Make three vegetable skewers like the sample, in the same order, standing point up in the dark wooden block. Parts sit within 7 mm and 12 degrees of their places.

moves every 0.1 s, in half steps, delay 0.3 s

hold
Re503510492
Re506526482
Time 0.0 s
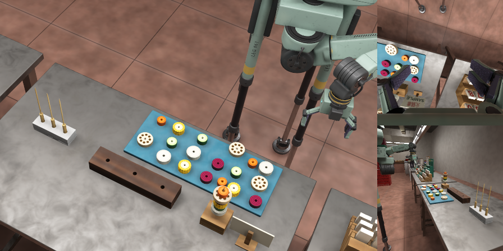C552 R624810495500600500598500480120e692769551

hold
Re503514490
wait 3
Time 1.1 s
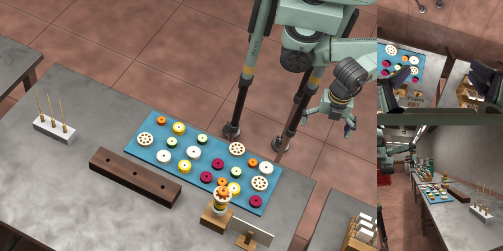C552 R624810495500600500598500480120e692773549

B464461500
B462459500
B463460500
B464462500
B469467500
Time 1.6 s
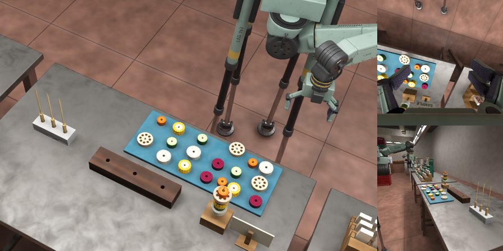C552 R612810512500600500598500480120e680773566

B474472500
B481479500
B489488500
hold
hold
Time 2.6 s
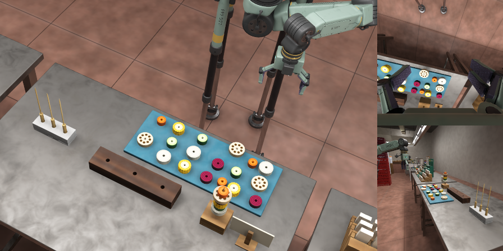C552 R595810536500600500598500480120e664773590

R464506497496504502491
R435512495492506504500
R409516493488508506486e474482452
R396518490487508507500e466478443
R389518493487510507492e460490428
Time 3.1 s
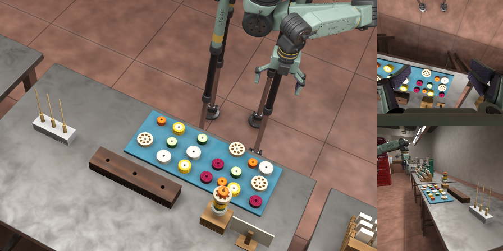C552 R588811536498600497597501477114e662772586

R388520491487510507500e455516407
R391520491485510509489e449526402
R389520490485510509500e442512412
R386520493485510509489e431518409
R385520492485510509500e424514416
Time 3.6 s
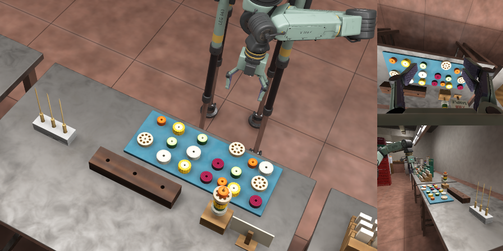C552 R563816534493599487595503470097e654770571

R388520491485510509490e421508426
R388518491485510509500e414518425
R389516493485510509490e413520433
R386520490485510509500
R386520490485510509489
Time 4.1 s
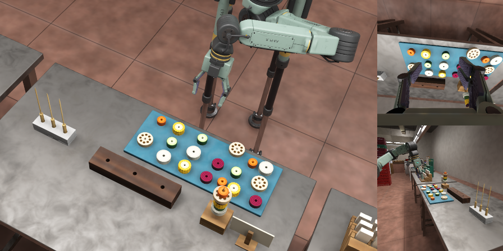C552 R532821531485596475592504461078e631774545

R388518491485510509500
R391518491485510509490
R389518490485510509500e408506472
R386518490485512509490e402534467
R388518491485512509500e404542471
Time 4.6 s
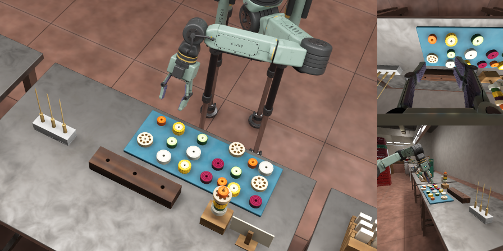C552 R506826529477591467588505453063e611774535

R388520491485510509490e403532481
R387520489485510509500
R386520490485510509490
R389518490487510507500
R391518491485510509489
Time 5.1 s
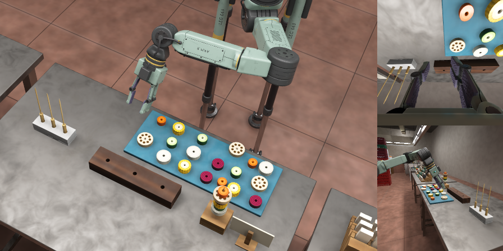C552 R475831527467584458582504444044e582780528

R389518490485510509500
R389520490485510509490
R389518490485510509500
R399516490487508507495e424530520
R421512492488508506500
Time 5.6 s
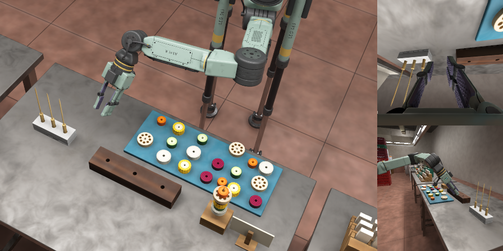C552 R446836525458577452577502436027e559784530

R451508495
R476504494496502502500
hold
R500500497499500502500
hold
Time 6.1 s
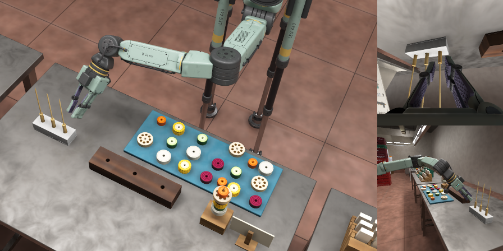C552 R429839524453571448574500432022e545789534

hold
R501500498
hold
R501502498
R501502498
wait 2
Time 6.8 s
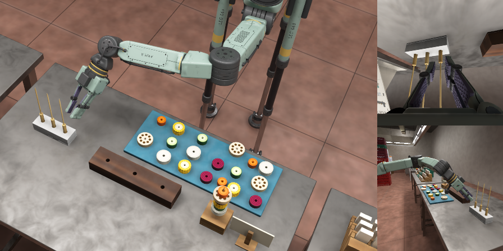C552 R429839523452571448574500432022e546789534

hold
R491500488
R482500478
R470500467
R463500459
R467502461
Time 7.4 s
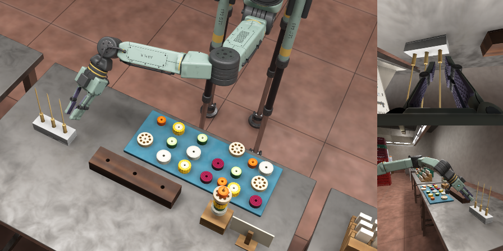C552 R427839521452571448574500432022e545789534

R475502470
R487500485
hold
hold
R500500500500500500478
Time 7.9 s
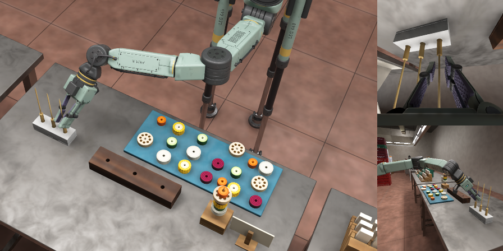C552 R421840513453571448574500432022e540791537

R500500500
hold
hold
hold
hold
hold
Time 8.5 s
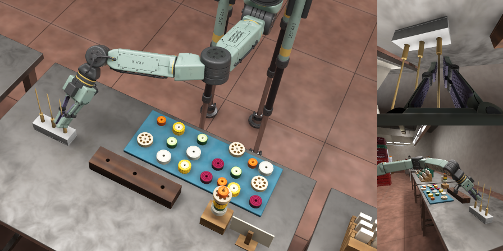C552 R420839513452571448574500432005e539792537

hold
hold
hold
hold
hold
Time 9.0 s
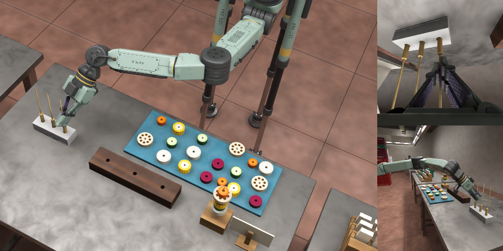C552 R420839513452571448574500432002e539792537

R499500502
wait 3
R500480500
R500460500
R500446500
R500452500
R500470500
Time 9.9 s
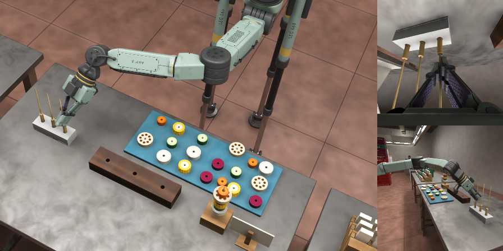C552 R420837513452571448574500432002e539790537

R500488500
hold
hold
R509488502500498500500
R521474499500494500500
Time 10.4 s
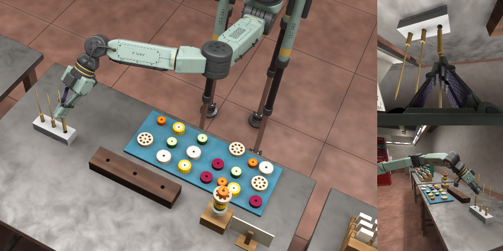C552 R420829513452571448574500432002e539787538

R548466484500490500500
R574472466500488500500
R592484450500488500500
R598496442501488498500e582492470
R598504439501488498500e582500473
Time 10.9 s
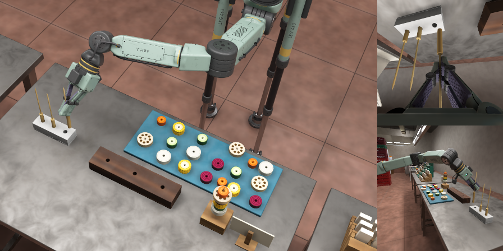C552 R429823510455571445577500437002e546782536

R597506436500488497500e581500477
R595506437498488499500
R593506438500488500500
R596508438501488498500
R595508440501488498500
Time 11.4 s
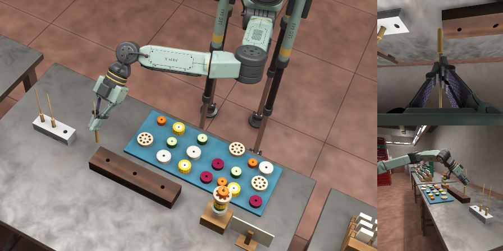C552 R454823495461571441583499445002e568781529

R597506436500488497500
R596506438498488499500
R596506438500488500500
R595506440500488500500e570510504
R595506440501488498500e566512506
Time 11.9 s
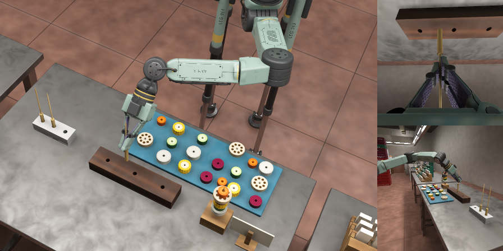C552 R478825479468571437589499454002e588780528

R586506445500490497500
R567504456498492499500
R542502472500494500500
R521502486500496500500
hold
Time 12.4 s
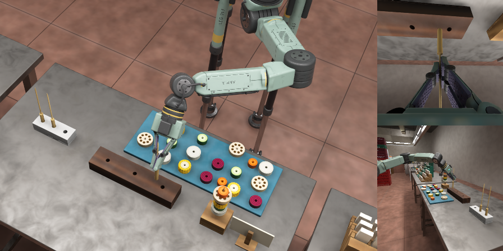C552 R501826465474571434592498462002e603782530

hold
hold
R498508496499500502500
R498518493
R498524493499500502500
R500520497
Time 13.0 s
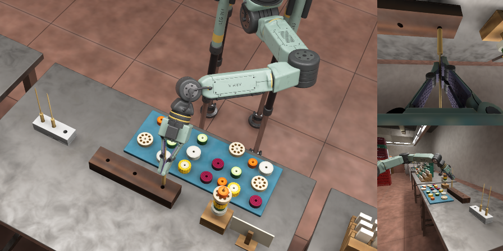C552 R503827463476571434593498464002e605782530

R500512500
hold
hold
R500512500
R500522500
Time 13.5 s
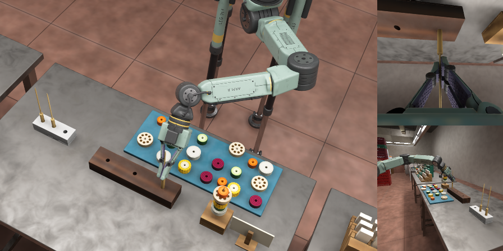C552 R503831462475570433593499464002e605785529

R500532500
R502532501
R502530501
R502522501500500500516
R500512500
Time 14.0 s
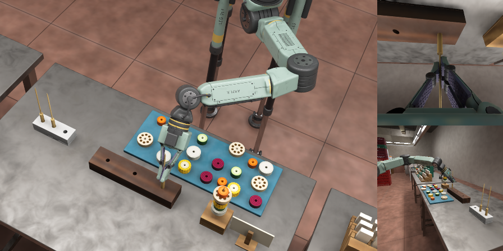C552 R503836462475570433593499464002e605787529

hold
hold
hold
hold
hold
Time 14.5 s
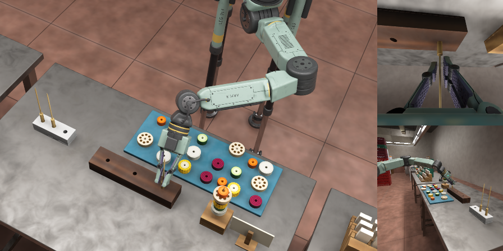C552 R503840462475570433593499464022e605789529

hold
hold
R502498507
R506498512
R510498523
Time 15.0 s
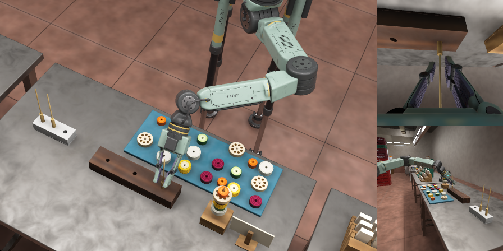C552 R503840462475570433593499464022e605789529

R511498534500502500500
R505494562500506500500
R495494585500512500500
R466494595500514500500e499494502
R437498591501514498500
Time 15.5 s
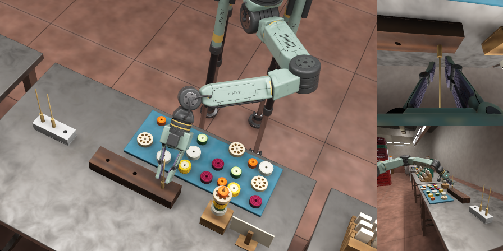C552 R505839468474570433593499463022e609787530

R412500578503512500500
R401500565503512500500
R397502557500512500500
R394502555500512500500
R394502555500512500500e408508492
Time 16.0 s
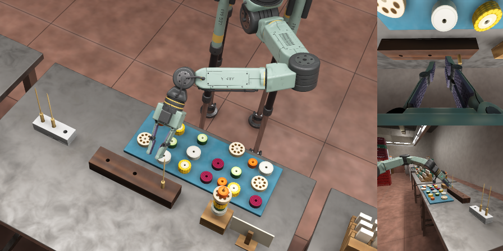C552 R494838488468570437589499453022e604786529

R397502554502512501500e410514496
R397502554502512501500
R398500553500512500500
R400500554500512500500
R396500556500512503500
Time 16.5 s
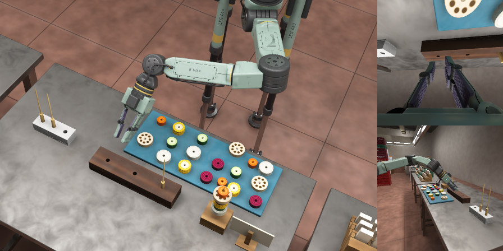C552 R465838504461571441583499444022e575787527

R396502556500512503500
R397502554500512500500
R401502552500512500500
R406500549499512502500e421518533
R425500538500508503500
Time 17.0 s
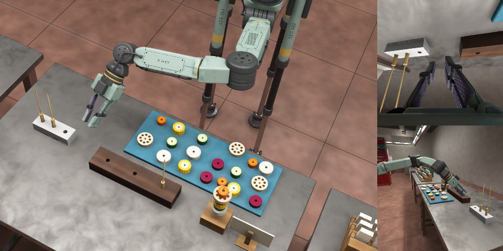C552 R438839518455571446577500436022e551789532

R450500525500506503500
R479498511
R494500505500502500500
hold
hold
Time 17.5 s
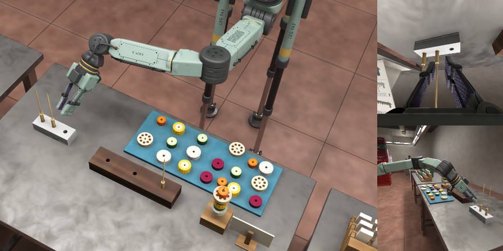C552 R419839527451571449572500430022e537791538

R490498490
R480498480
R467500467
R464502462
R465500463
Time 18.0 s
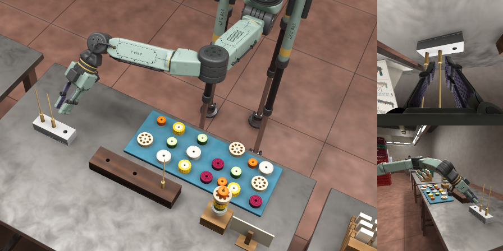C552 R418839526451571450572500430022e536792539

R472500474
R487500487
R496500495
hold
R500500500499500502478
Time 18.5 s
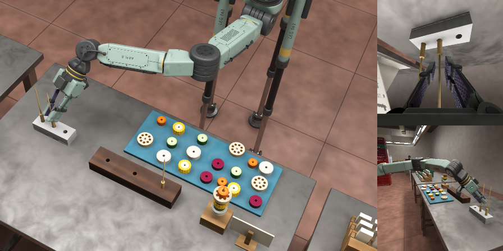C552 R410839518451571450571500430022e530794542

hold
R500500500500500500500
hold
hold
hold
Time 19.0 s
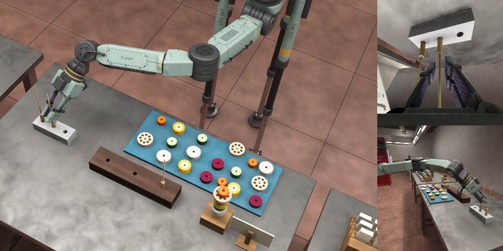C552 R410839518450570449571500430018e531794542

hold
hold
hold
hold
R500480500
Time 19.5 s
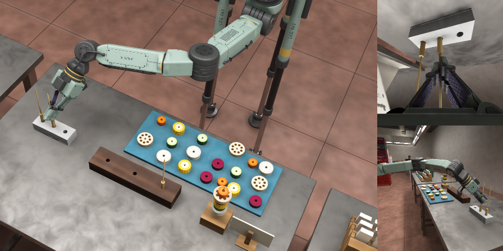C552 R410839518450571450571500430002e531794542

R500458500
R500446500
R500450500
R500470500
hold
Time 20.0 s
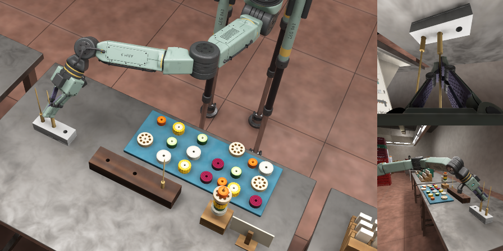C552 R410832518450571450571500430002e531791543

hold
hold
R512500491500498500500
R528498481
R554494466500496500500
R573492455500494500500
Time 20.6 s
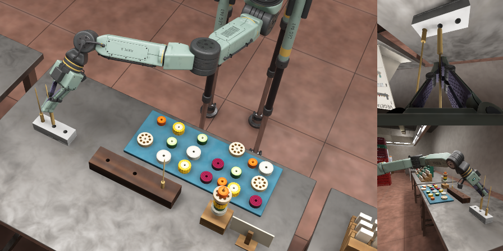C552 R411829518451571449572500430002e531789543

R589492445500492500500
R594494441501492498500e582496460
R593494443500492497500
R594494441500492497500
R594492441498492499500
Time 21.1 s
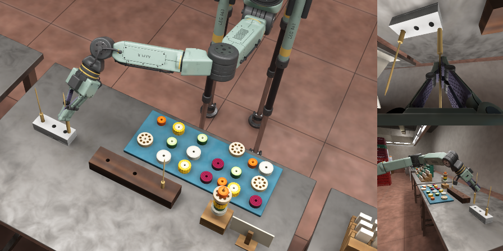C552 R429827506453570447575500434002e548786534

R594492441500492500500
R593494443501490498500
R590494443501490498500
R593492443
R594494441500494500500
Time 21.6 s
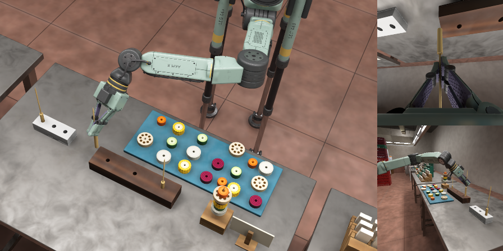C552 R451825493457570443579499439002e566784529

R593498443500492500500e575506498
R583506448498492499500
R559512463498494499500
R537516475500494500500
R516512489
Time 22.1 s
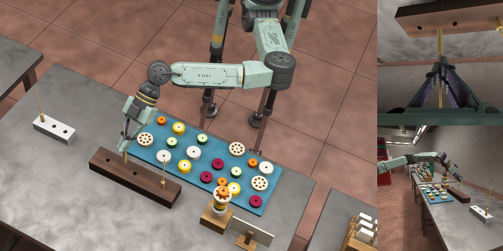C552 R474824479461571441583499444002e586783527

R504504498501498498500
hold
hold
R497512498497500500500
R494520495496500502500
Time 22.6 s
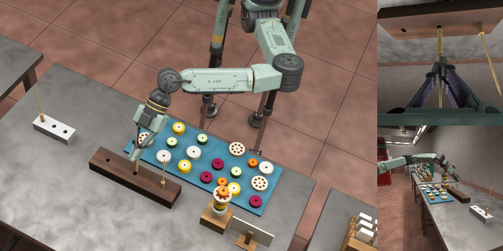C552 R481826475463571440585499447002e592785527

R494526495
R497520498
R500512500
hold
hold
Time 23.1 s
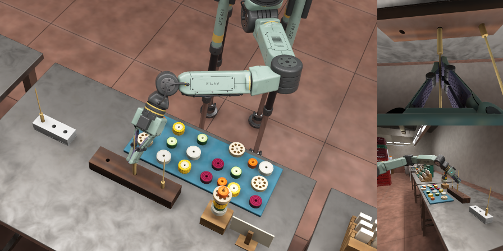C552 R480830474463569438585498447002e592787527

hold
hold
hold
R500510500
R500522500
R500532500
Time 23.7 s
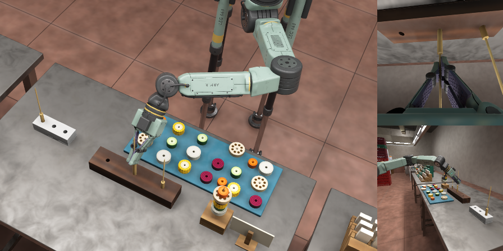C552 R480831474463570438585498447002e592787527

R500534500
R502528501
R502520501500500500516
R500512500
hold
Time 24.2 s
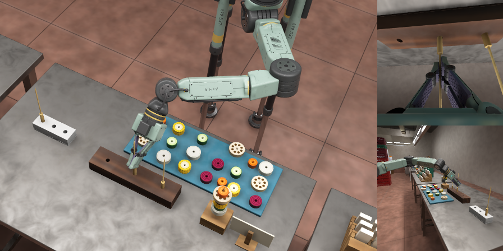C552 R480837474463570438585498447002e592790526

hold
hold
hold
hold
hold
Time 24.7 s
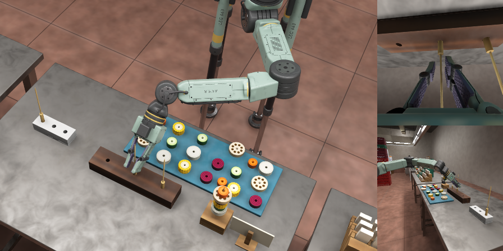C552 R480839474463570438585498447022e592791526

hold
hold
hold
hold
hold
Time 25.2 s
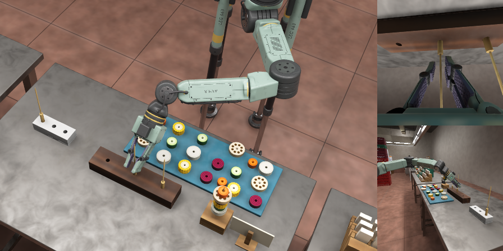C552 R480839474463570438585498447022e592791526

hold
hold
hold
R504500505
R507498511
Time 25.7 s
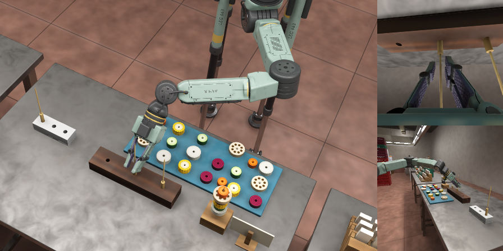C552 R480839474463570438585498447022e592791526

R512498520
R517496533
R516496561500504500500
R505494585500508500500e522492504
R473496593502510501500e488498499
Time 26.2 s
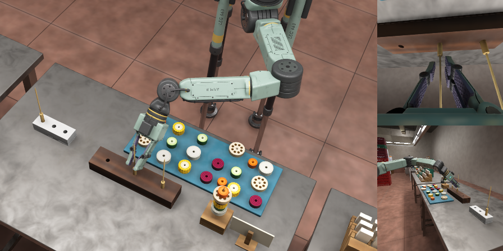C552 R482839478463569438585498447022e595790526

R438498586503508500500
R412500574501508498500
R403502564501508498500
R400500554502508501500
R397502554502508501500
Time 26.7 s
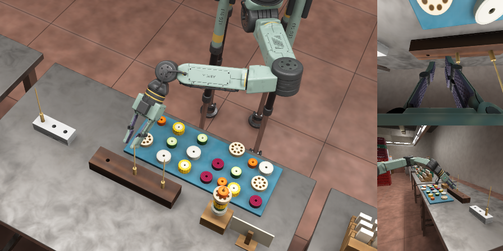C552 R475838497459570441581499442022e593789526

R397502554500508500500e400510511
R397502554500508500500e401512517
R398502553500508500500e404512522
R397502554502508501500
R396502556502508501500
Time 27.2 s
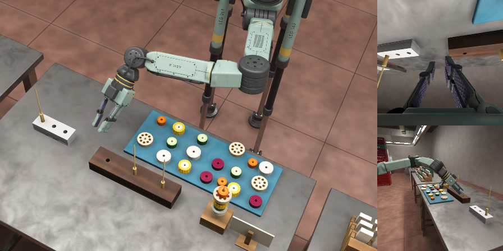C552 R447838513455570445577499436022e563790528

R400502554500508500500
R400500554499508502500
R404500552499508502500
R425502538500506503500
R454502523502504501500
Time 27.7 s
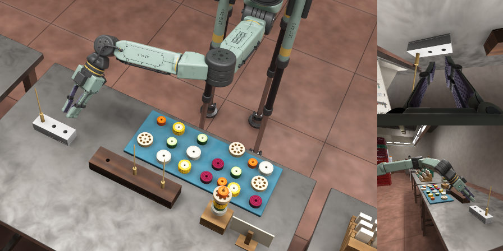C552 R421839526452571448573499431022e538792538

R478500508
R492498504
hold
hold
R492500491
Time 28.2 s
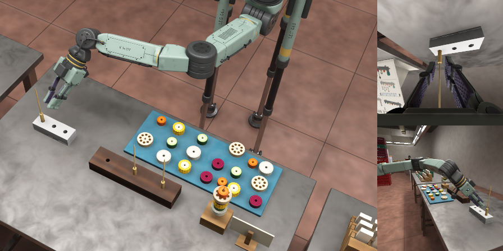C552 R409839532450571450571500429022e528793544

R480500480
R469502468
R463500463
R464500465
R474498475
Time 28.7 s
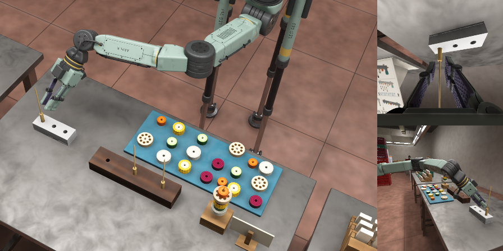C552 R407839530450571450570500429022e527794545

R485498486
hold
hold
R500500500499500502478
hold
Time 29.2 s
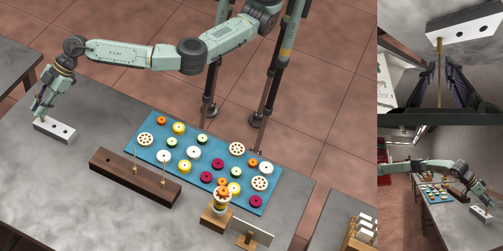C552 R400839523450571451570500429022e521796550

hold
hold
hold
hold
hold
